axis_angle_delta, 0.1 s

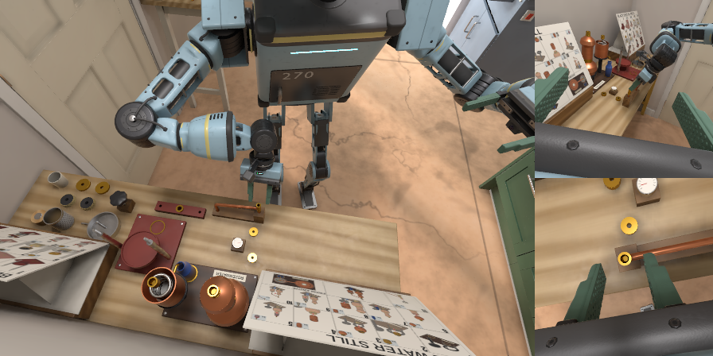R 411 -190 133, 42 -11 -90, -24 -97 0, 41. L 424 299 434, 16 -98 -11, -99 -16 -5, 110. Base. Camera 777 -186 900, -49 3 -87, 7 100 -1

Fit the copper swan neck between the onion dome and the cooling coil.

right position: 0.9 -0.3 -2.0; rotation: 0.44 0.57 -0.70 0.7
left position: 0.0 0.0 0.0
base: 0.0 0.0 0.0
